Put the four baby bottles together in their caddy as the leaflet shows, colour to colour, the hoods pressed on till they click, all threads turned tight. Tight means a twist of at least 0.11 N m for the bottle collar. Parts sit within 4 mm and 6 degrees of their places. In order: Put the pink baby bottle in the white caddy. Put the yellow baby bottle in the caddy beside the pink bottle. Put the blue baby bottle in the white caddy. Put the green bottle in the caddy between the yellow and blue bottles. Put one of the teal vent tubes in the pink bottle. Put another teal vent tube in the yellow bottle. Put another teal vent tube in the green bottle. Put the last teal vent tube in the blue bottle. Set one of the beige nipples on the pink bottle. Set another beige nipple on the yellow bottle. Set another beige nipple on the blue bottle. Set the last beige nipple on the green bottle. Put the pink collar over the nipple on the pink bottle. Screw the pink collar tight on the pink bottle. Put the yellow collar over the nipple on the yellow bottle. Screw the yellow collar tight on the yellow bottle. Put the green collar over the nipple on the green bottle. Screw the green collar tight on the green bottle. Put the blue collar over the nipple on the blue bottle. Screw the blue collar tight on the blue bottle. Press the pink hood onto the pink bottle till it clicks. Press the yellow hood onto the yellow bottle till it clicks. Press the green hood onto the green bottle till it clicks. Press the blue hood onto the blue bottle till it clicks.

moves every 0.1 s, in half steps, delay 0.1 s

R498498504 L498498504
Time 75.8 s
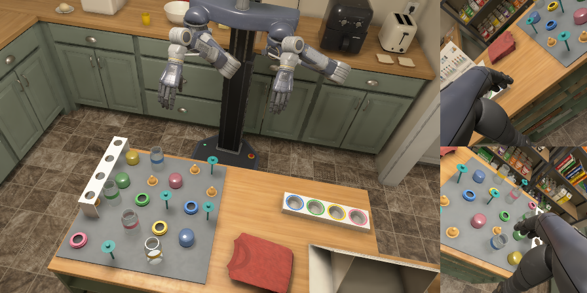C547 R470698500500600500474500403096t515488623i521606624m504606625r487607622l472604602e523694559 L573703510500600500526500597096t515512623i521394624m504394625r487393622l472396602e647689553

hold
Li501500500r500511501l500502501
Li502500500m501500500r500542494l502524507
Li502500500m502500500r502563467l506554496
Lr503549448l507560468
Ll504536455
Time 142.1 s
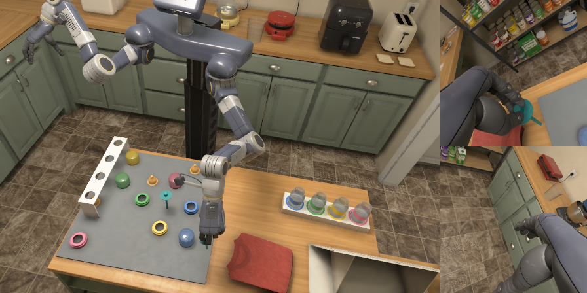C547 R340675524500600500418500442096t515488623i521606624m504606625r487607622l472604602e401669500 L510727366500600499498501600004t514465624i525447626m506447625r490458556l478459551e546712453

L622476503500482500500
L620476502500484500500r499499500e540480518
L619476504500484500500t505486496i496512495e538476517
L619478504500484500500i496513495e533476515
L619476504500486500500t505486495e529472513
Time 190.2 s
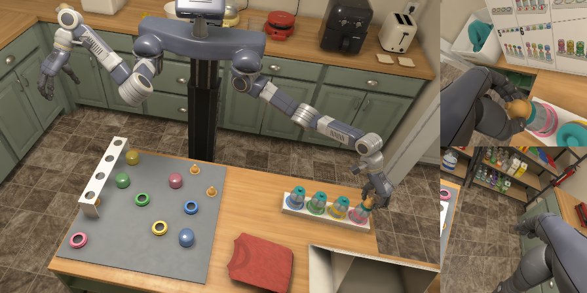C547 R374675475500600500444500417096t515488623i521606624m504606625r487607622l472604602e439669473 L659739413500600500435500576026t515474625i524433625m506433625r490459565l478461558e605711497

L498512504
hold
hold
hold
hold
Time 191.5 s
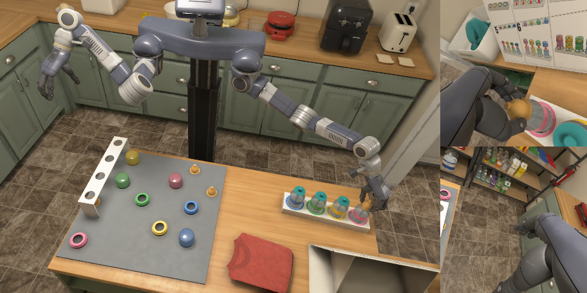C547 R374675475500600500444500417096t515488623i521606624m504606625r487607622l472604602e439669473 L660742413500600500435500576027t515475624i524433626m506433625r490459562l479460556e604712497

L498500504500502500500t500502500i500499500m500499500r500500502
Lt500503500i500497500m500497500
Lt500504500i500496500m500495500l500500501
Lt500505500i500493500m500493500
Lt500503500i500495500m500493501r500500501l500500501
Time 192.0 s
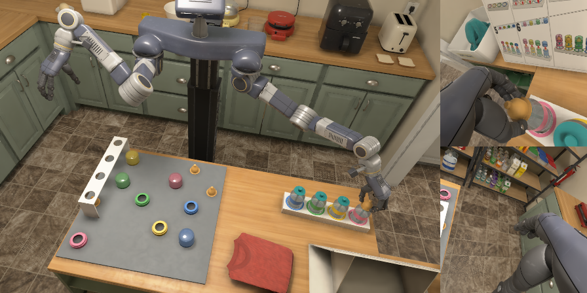C547 R374675475500600500444500417096t515488623i521606624m504606625r487607622l472604602e439669473 L660742413500600500436500577035t515479625i524430626m506430624r490459564l479461558e604713498

Lm500494501r500500502l500500501
Lm500495501l500500501
hold
Lt500499500
Lm501497502l501500501
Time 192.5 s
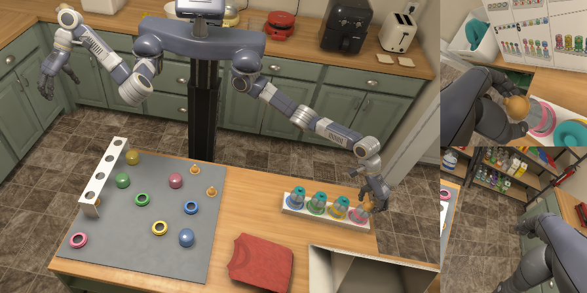C547 R374675475500600500444500417096t515488623i521606624m504606625r487607622l472604602e439669473 L660742413500600500436500577042t515481625i524425626m506424625r490459566l478461559e604713498

L498488504t500501500i500499500m501496502
L498466504t500502500
L495444502500502500500m500499500
L488428503500506500500m500503499
L463430509500510500500
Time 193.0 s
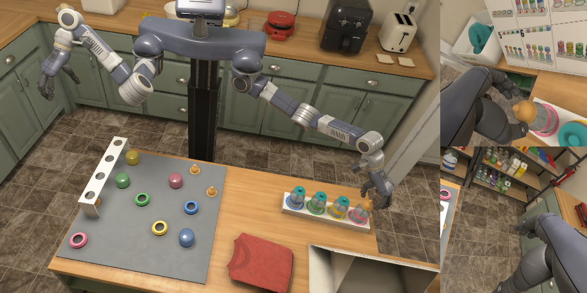C547 R374675475500600500444500417096t515488623i521606624m504606625r487607622l472604602e439669473 L659732413500600500438500578045t515482625i524424626m507421626r490459566l479461560e606708497

L431440517500514500500
L403460520500518500500e504526526
L386476523500520500500e500536529
L377486525499524502500e494542524
L374494526501526503500e489540515
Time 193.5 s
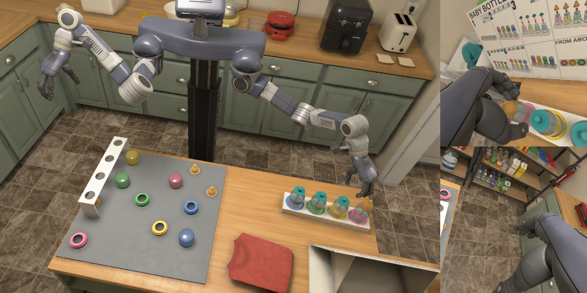C547 R374675475500600500444500417096t515488623i521606624m504606625r487607622l472604602e439669473 L636722417501600499450501587044t515483625i524424626m507423626r490459566l479461560e606713502

L372498525502526501500e487534509
L372500525502526501500e487530505
L372500525501526503500e485528500
L372500525501528503500e485524493
L372498525502528501500e484518486
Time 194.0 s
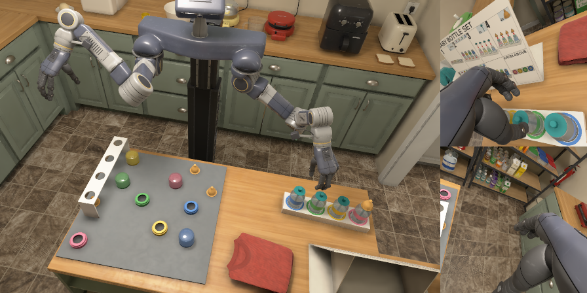C547 R374675475500600500444500417096t515488623i521606624m504606625r487607622l472604602e439669473 L602722423501600499473501596044t515483625i524424626m507423626r490459566l479461560e603723505

L375500524502528501500e482516481
L373500523501528503500e482512476
L372500525499528502500e484506473
L374498526500528500500e495486473
L375498524502530501500e503472473
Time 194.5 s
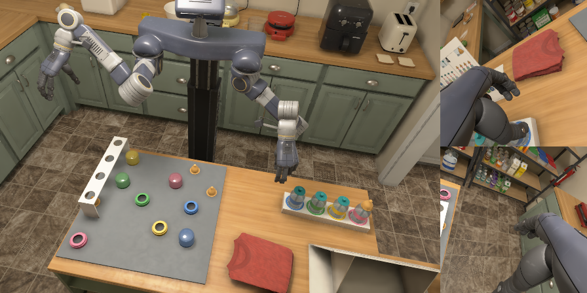C547 R374675475500600500444500417096t515488623i521606624m504606625r487607622l472604602e439669473 L567722429501600499499501600044t515483625i524424626m507423626r490459566l479461560e599727501

L375500524501528503500e501466465
L375502524499526502500e485476451
L379508524500526500500e470488445
L389518522502524501500
L403532520501522503500
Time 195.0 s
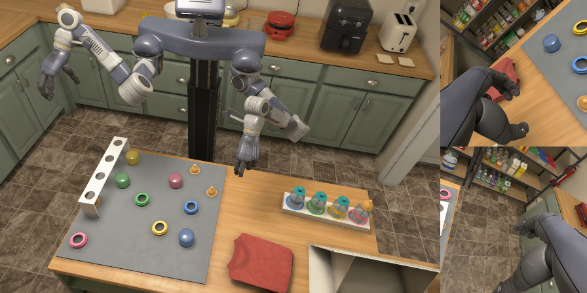C547 R374675475500600500444500417096t515488623i521606624m504606625r487607622l472604602e439669473 L531724436501600500526500596044t515483625i524424626m507423626r490459566l479461560e594721487

L417546517499520502500
L433562516499518502500
L446578513499518502500e482544520
L461588509500518500500e483558538
L478592505500516500500
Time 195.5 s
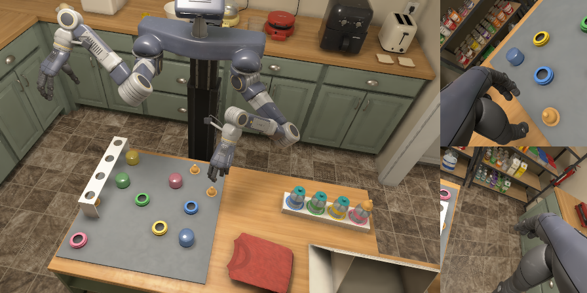C547 R374675475500600500444500417096t515488623i521606624m504606625r487607622l472604602e439669473 L514740439500600500542500591044t515483625i524424626m507423626r490459566l479461560e588729486

L489580506499512502500
L496556505497508501500
L499532502
hold
L499500502500500500500
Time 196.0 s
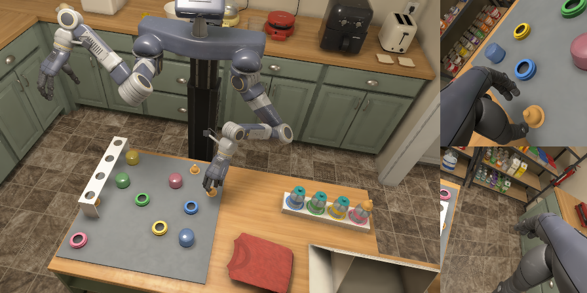C547 R374675475500600500444500417096t515488623i521606624m504606625r487607622l472604602e439669473 L511757439500600499549500587044t515483625i524424626m507423626r490459566l479461560e585740498

hold
hold
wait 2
L504498502
hold
hold
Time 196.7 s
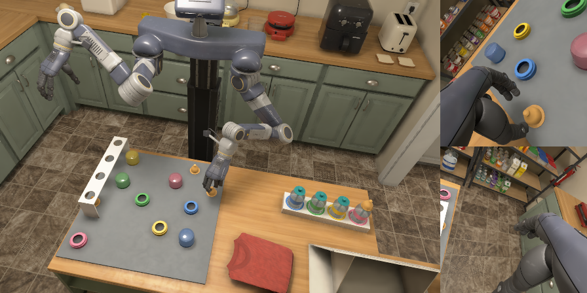C547 R374675475500600500444500417096t515488623i521606624m504606625r487607622l472604602e439669473 L512757439500600499549500587044t515483625i524424626m507423626r490459566l479461560e585740498

hold
L499516502
L499534502
L501548503
L501554503t500495500i500505500m499505500e498518530
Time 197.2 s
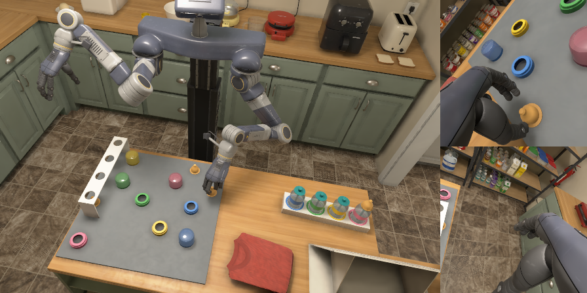C547 R374675475500600500444500417096t515488623i521606624m504606625r487607622l472604602e439669473 L512762439500600500549500587044t515483625i524424626m507423626r490459566l479461560e585742501

L499544502i500506500m499506500
L499528502t500495500i500506500m500506500
L501514503500500500500t500495500i500505500m500506500
Lt500498500i500501500m500501500
Lt500495499i499503499m500502499r500500499l500500499
